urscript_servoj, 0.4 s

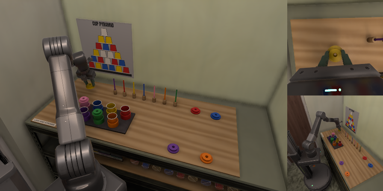R joints -53 59 57 -10 51 38, 555 506 92, 24 10 -96, 36 -93 -1, 40. Torso joints 475. Base. Camera -145 -439 826, 65 47 -60, 58 -82 -1
servoj([-0.9289, 1.0243, 1.0000, -0.1725, 0.8894, 0.6546])
rq_move(163)
set_torso([0.475])
set_base([0.000, 0.000, 0.0000])

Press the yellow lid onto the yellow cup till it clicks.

servoj([-0.8919, 0.8569, 1.3093, -0.2552, 0.7973, 0.9407])
rq_move(174)
